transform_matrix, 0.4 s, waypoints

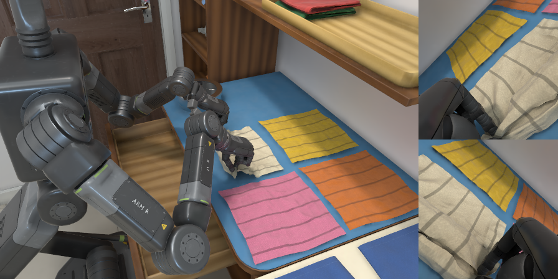R 461 -103 802, 4 0 -100, 100 7 4, 0, tips 15 28 123, 19 40 122, 6 45 63, -10 43 56, -22 42 51. L 476 91 801, 4 -1 -100, -98 19 -4, 1, tips 15 -26 124, 19 -39 121, 6 -45 63, -10 -43 56, -22 -42 51. Base. Camera 150 -773 1470, 25 75 -61, 94 -34 -3
right matrix: -0.066 0.997 0.041 0.461 0.998 0.066 0.001 -0.103 -0.001 0.041 -0.999 0.802; gripper: 0.000; thumb: 0.015 0.028 0.123; index: 0.019 0.040 0.122; middle: 0.006 0.045 0.063; ring: -0.010 0.043 0.056; little: -0.022 0.042 0.051
left matrix: -0.192 -0.981 0.040 0.476 -0.981 0.192 -0.008 0.091 0.001 -0.041 -0.999 0.801; gripper: 0.001; thumb: 0.015 -0.026 0.124; index: 0.019 -0.039 0.121; middle: 0.006 -0.045 0.063; ring: -0.010 -0.043 0.056; little: -0.022 -0.042 0.051
base: 0.000 0.000 0.000

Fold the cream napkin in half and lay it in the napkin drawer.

right matrix: -0.078 0.994 0.071 0.471 0.997 0.078 0.005 -0.101 -0.001 0.071 -0.997 0.838; thumb: 0.019 0.064 0.108; index: 0.025 0.013 0.101; little: -0.021 0.041 0.051
left matrix: -0.180 -0.981 0.069 0.481 -0.984 0.179 -0.017 0.093 0.004 -0.071 -0.997 0.838; gripper: 0.000; thumb: 0.019 -0.064 0.108; index: 0.025 -0.013 0.101; ring: -0.011 -0.043 0.056; little: -0.021 -0.041 0.051
